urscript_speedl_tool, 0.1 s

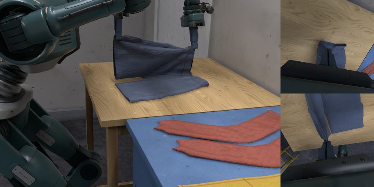R -74 237 1264, -1 100 2, 31 2 -95, 3. L 216 290 1365, 11 98 -16, 25 -18 -95, 2. Base. Camera 1212, 1 34 94, 100 -2 0

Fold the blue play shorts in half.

speedl(in_tool([-0.005, 0.067, 0.048, 0.06, -0.02, -0.03]), a=5) # right
rq_move(249) # right
speedl(in_tool([-0.002, 0.054, 0.015, 0.00, 0.00, 0.00]), a=5) # left
rq_move(255) # left
set_base([0.000, 0.000, 0.00])
